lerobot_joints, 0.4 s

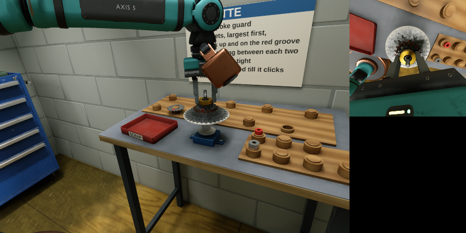R joints 0 9 89 0 82 115, 750 0 144, 0 0 -100, 91 -42 0, 39. Base. Camera 473 -503 351, 30 86 -41, 93 -37 -10
{"j1.pos": 0.0, "j2.pos": 8.9, "j3.pos": 88.9, "j4.pos": 0.0, "j5.pos": 81.9, "j6.pos": 115.0, "grip.pos": 36, "forward.pos": 0.0, "left.pos": 0.0, "turn_left.pos": 0.0}

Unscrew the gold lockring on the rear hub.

{"j1.pos": 0.1, "j2.pos": 8.9, "j3.pos": 88.9, "j4.pos": 0.1, "j5.pos": 82.0, "j6.pos": 58.6, "grip.pos": 26, "forward.pos": -0.2, "left.pos": 0.0, "turn_left.pos": 0.0}
